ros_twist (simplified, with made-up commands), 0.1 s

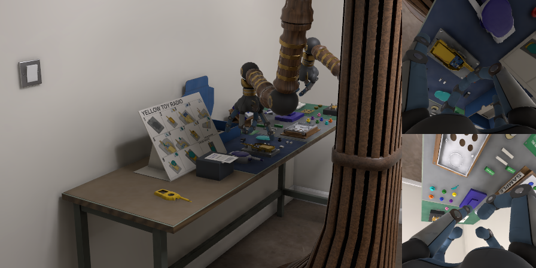R 438 -625 184, 29 -30 -91, 89 -26 37, 15, tips 0 0 179, 35 0 132, 0 34 132, -34 0 132. L 470 -135 85, 0 0 -100, 4 100 0, 0, tips 0 8 162, 119 0 176, 0 -8 162, -115 0 177. Base. Camera -669 1949 783, 53 -80 -28, -83 -55 -1

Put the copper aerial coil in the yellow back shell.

right_twist: {linear: {x: -0.014, y: -0.080, z: 0.016}, angular: {x: -0.06, y: 0.01, z: 0.05}}
right_gripper: {position: 0.015}
right_thumb: {thumb_x: 0.000, thumb_y: 0.000, thumb_z: 0.000}
right_index: {index_x: 0.000, index_y: 0.000, index_z: 0.000}
right_middle: {middle_x: 0.000, middle_y: 0.000, middle_z: 0.000}
right_ring: {ring_x: 0.000, ring_y: 0.000, ring_z: 0.000}
left_twist: {linear: {x: 0.002, y: -0.003, z: -0.051}, angular: {x: 0.00, y: 0.00, z: 0.00}}
left_gripper: {position: 0.000}
left_thumb: {thumb_x: 0.000, thumb_y: 0.000, thumb_z: 0.000}
left_index: {index_x: 0.000, index_y: 0.000, index_z: 0.000}
left_middle: {middle_x: 0.000, middle_y: 0.000, middle_z: 0.000}
left_ring: {ring_x: 0.000, ring_y: 0.000, ring_z: 0.000}
cmd_vel: {linear: {x: 0.000, y: 0.000}, angular: {z: 0.00}}
